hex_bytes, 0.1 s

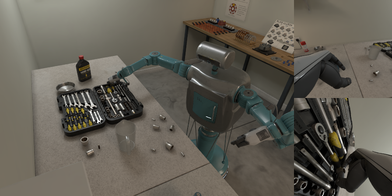R -278 913 1508, -16 80 58, -98 -5 -20, 5, tips 17 32 107, 18 59 108, 6 45 64. L 391 664 634, -36 79 50, 81 0 59, 17, tips 15 -24 124, 15 -70 126, 7 -43 74. Base. Camera 1807, 0 57 82, 100 -1 0

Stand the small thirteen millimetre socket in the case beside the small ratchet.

8088008067F9838809FFF800800800800800800800800800800800800800800800D4D800800800800800800800800800800800800
